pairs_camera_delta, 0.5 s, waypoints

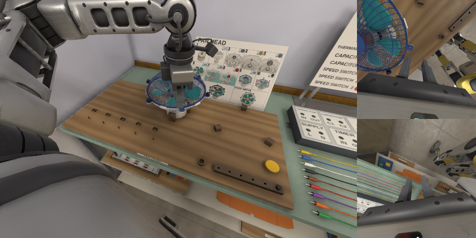R 400 243 68, 1 68 73, -95 23 -20, 25. L 1 -57 403, -1 68 73, 15 73 -67, 29. Base. Head 32 47. Camera 478, 0 -68 -73

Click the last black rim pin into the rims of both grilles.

R: position x=+0 y=+0 z=+0 | L: position x=+118 y=+94 z=-8 rotation rx=-0.3 ry=+22.2 rz=+23.0 | base forward=+0 left=+0 turn_left=+0.0
